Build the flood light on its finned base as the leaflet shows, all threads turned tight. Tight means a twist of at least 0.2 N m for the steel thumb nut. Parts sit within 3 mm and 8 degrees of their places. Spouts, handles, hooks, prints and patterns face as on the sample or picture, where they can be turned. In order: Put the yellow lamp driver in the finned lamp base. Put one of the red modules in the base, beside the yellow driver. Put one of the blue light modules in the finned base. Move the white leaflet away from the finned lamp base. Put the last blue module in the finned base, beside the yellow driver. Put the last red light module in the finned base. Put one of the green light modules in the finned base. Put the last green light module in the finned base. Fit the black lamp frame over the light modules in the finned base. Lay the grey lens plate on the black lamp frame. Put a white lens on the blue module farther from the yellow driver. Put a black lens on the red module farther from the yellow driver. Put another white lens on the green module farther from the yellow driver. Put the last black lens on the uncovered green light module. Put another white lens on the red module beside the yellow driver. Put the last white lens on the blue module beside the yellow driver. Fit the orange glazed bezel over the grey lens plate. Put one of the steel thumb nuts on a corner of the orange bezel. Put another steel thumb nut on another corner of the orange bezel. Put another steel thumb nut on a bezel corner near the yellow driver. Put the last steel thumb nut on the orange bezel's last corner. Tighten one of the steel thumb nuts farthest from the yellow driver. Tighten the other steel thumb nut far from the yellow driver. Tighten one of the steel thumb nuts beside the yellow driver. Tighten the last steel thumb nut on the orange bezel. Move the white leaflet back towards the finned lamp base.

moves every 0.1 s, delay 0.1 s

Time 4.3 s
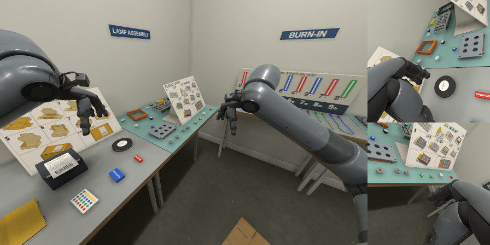C531 R543566358500600500484500599096t517487622i529606624m506607625r482607621e609566287 L424552339500600500514500401096t517513622i529394623m506393625r482393621e376551256 E491530

hold
R500499500 L500499500
R500495500e500495500 L500495500e500496500
R500491500e500491500 L500491500e500491500
R500487499e500486499 L500487500e500486499
R500483499e500483499 L500483499e500482499
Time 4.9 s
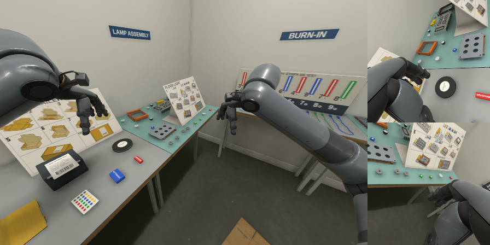C531 R543566358500600500484500599096t517487622i529606624m506607625r482607621e609566287 L424551339500600500514500401096t517513622i529394623m506393625r482393621e376551256 E491530

R500478500e500478500 L500479499e500478499
R500475500e500477501 L500475500e501477501
R500475500e499478502 L500474500e501479503
R500477500e499479501 L500476500e501479502
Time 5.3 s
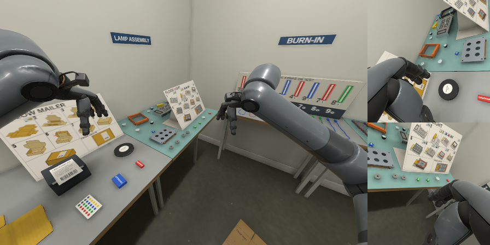C531 R543565358500600500484500599096t517487622i529606624m506607625r482607621e609566287 L424551339500600500514500401096t517513622i529394623m506393625r482393621e376550256 E491530

R500477500e500478500 L500478500e500478500
R500478500e500478500 L500479500e500478500
R500478500e500478500 L500479500e500478500
R500477500e500478500 L500477500e500477500
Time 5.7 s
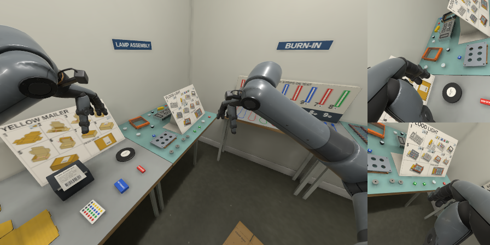C531 R543564358500600500484500599096t517487622i529606624m506607625r482607621e608566287 L424550339500600500514500401096t517513622i529394623m506393625r482393621e377551257 E491530

R500477500e500477500 L500476500e500477500
R500477500e500477500 L500477499e500477500
R500478499e500478500 L500478499e500478500
R500479499e501479499 L500479500e500479499
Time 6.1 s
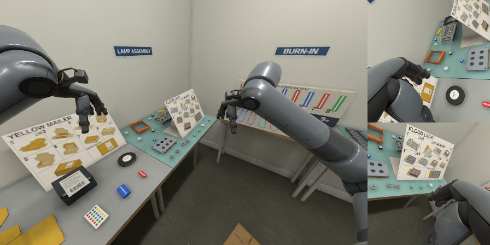C531 R543564358500600500484500599096t517487622i529606624m506607625r482607621e608565287 L424550339500600500514500401096t517513622i529394623m506393625r482393621e377550257 E491530

R500482500e500482499 L500482500e500482500
R500481500e500481500 L500481500e500481500
R500481500e500480500 L500481500e500480500
R500480500e500480500 L500480500e500480500
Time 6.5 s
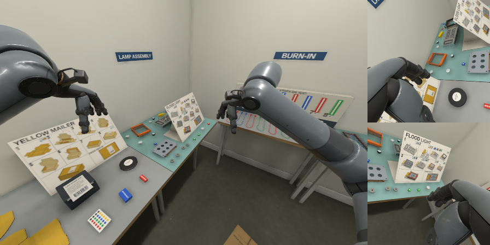C531 R543564358500600500484500599096t517487622i529606624m506607625r482607621e608565287 L424550339500600500514500401096t517513622i529394623m506393625r482393621e377550256 E491530

R500479500e500480500 L500479500e500480500
R500480500e500481500 L500480500e500480500
R500481500e500481499 L500481500e500481500
R500479500e500479500 L500479500e500479500
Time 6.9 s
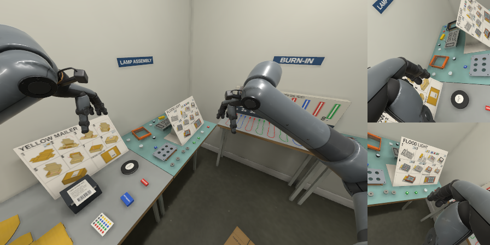C531 R543564358500600500484500599096t517487622i529606624m506607625r482607621e608565287 L424550339500600500514500401096t517513622i529394623m506393625r482393621e377550257 E491530

R500478500e500478500 L500478499e500478500
R500478499e500478500 L500478499e500478499
R500481499e500481499 L500481500e500480500
R500481500e500480499 L500481500e500480500
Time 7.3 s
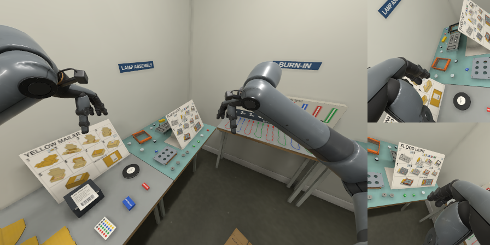C531 R543564358500600500484500599096t517487622i529606624m506607625r482607621e608565287 L424550339500600500514500401096t517513622i529394623m506393625r482393621e377550256 E491530

R500481500e501479499 L500481500e499479499
R500485500e501481498 L500485500e499481497
R500489500e501487498 L500489500e499487498
R500493500 L500493500e500493500
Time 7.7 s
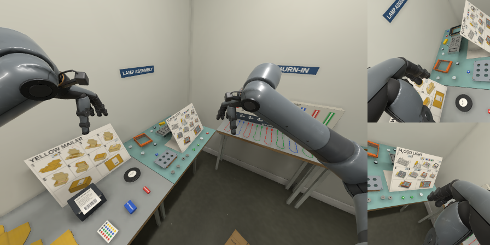C531 R543566358500600500484500599096t517487622i529606624m506607625r482607621e609566287 L424551339500600500514500401096t517513622i529394623m506393625r482393621e376551256 E491530

hold
hold
hold
hold
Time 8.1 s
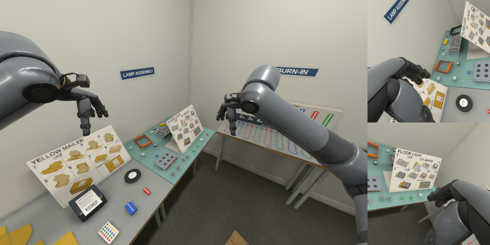C531 R543566358500600500484500599096t517487622i529606624m506607625r482607621e609566287 L424552339500600500514500401096t517513622i529394623m506393625r482393621e376551256 E491530

hold
B501500499
B505500495
B513500489
B522500481
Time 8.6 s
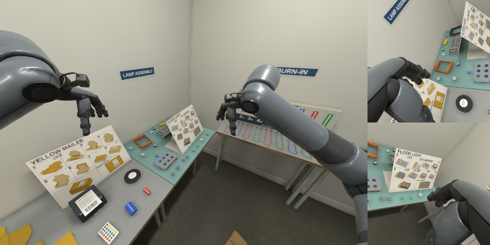C531 R543566359500600500484500599096t517487622i529606624m506607625r482607621e609566288 L424552339500600500514500401096t517513622i529394623m506393625r482393621e376551257 E491530

B530499473
R502502504 L501502505 B537499466
R502502503 L502501504 B543498462
B549498458
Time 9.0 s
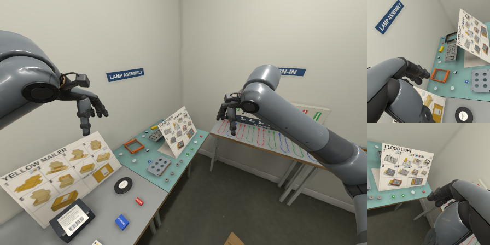C531 R544566358500600500484500599096t517487622i529606624m506607625r482607621e609566287 L424552339501600500514500401096t517513622i529394623m506393625r482393621e377551256 E491530

R501500501 B554498454
R501500501 B559497451
B563497447
B565497444
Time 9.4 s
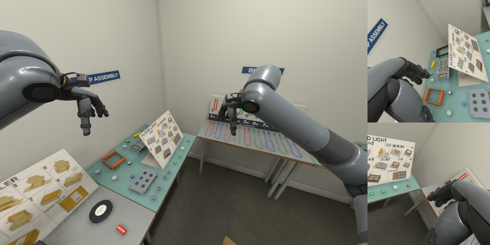C531 R544566358500600500484500599096t517487622i529606624m506607625r482607621e609566287 L424552339501600500514500401096t517513622i529394623m506393625r482393621e377551257 E491530

L502500502 B566496444
B567496442
B566496444
B565497447
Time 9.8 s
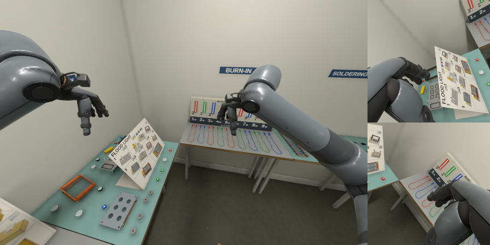C531 R544566358500600500484500599096t517487622i529606624m506607625r482607621e609566286 L425552339501600500514500401096t517513622i529394623m506393625r482393621e377551256 E491530

B562497448
B558497451
B554497453
B548498460
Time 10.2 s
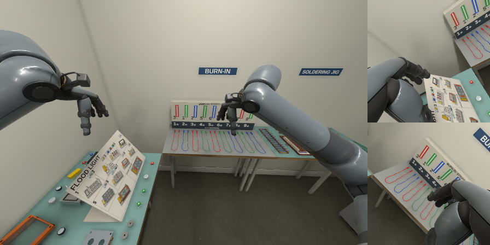C531 R544566358500600500484500599096t517487622i529606623m506607625r482607621e609566286 L425552339501600500514500401096t517513622i529394623m506393625r482393621e377551256 E491530

B542498465
B536498471
B528499477
L499499497 B520499485
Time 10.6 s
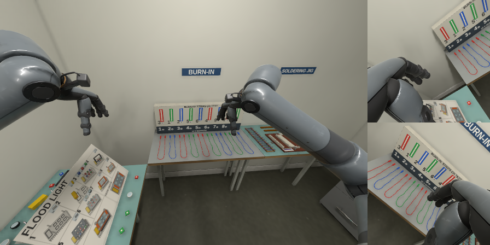C531 R544566358500600500484500599096t517487622i529606623m506607625r482607621e609566286 L424552339500600500514500401096t517513622i529394623m506393625r482393621e376551256 E491530

R498498497 B512499491
B506499495
B507499498
L500499497 B515499498
